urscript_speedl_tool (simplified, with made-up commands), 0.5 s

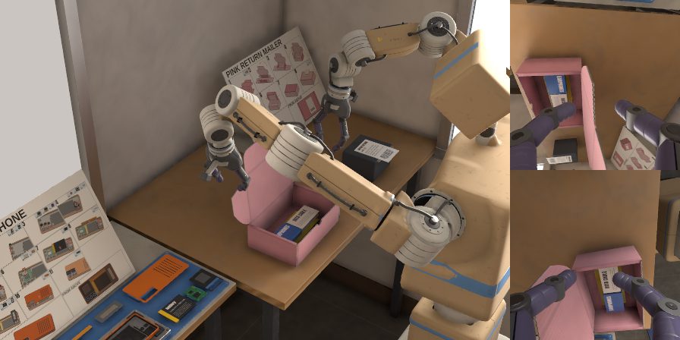R 200 1135 1771, -14 99 -7, 68 4 -73, 38, tips 0 -28 146, 0 26 146. L -63 1089 1520, 10 93 36, -87 -10 49, 41, tips 0 30 146, 0 -28 146. Base. Camera 2135, 0 57 82, 100 0 0

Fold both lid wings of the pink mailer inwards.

right: speedl(in_tool([-0.062, -0.162, -0.057, 0.07, -0.44, -0.23]), a=5)
right: rq_move(166)
right: set_thumb([0.000, 0.000, 0.000])
right: set_index([0.000, 0.000, 0.000])
left: speedl(in_tool([-0.008, 0.009, 0.039, -0.02, -0.01, -0.01]), a=5)
left: rq_move(167)
left: set_thumb([0.000, 0.000, 0.000])
left: set_index([0.000, 0.000, 0.000])
set_base([0.000, 0.000, 0.000])
